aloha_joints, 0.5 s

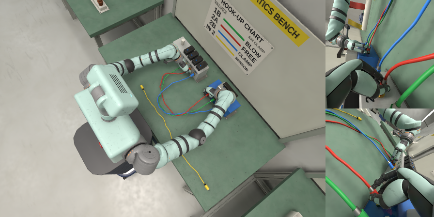R joints 66 22 -28 46 108 -93 -49, 610 -92 66, 11 6 -99, -6 100 6, 7, tips 17 28 104, 25 48 105, 3 48 105. L joints 45 24 -14 77 84 -81 -54, 607 125 63, 49 -4 -87, -2 100 -5, 7, tips 16 -30 105, 16 -49 106, 1 -50 105. Torso joints 251. Base. Camera 59 -301 1183, 21 25 -95, 83 -56 4
[0.792, 0.410, -0.251, 1.350, 1.464, -1.419, -0.937, 0.09, 0.016, -0.030, 0.105, 0.016, -0.049, 0.106, 0.001, -0.050, 0.105, 1.149, 0.391, -0.484, 0.808, 1.886, -1.627, -0.863, 0.09, 0.017, 0.028, 0.104, 0.025, 0.048, 0.105, 0.003, 0.048, 0.105, 0.251, 0.000, 0.000, 0.000]

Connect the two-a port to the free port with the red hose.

[0.779, 0.416, -0.251, 1.380, 1.454, -1.415, -0.918, 0.00, 0.017, -0.061, 0.088, 0.016, -0.033, 0.099, 0.004, -0.035, 0.098, 1.126, 0.404, -0.487, 0.863, 1.876, -1.618, -0.836, 0.00, 0.017, 0.058, 0.089, 0.017, 0.033, 0.099, 0.004, 0.031, 0.096, 0.251, 0.001, 0.000, 0.000]
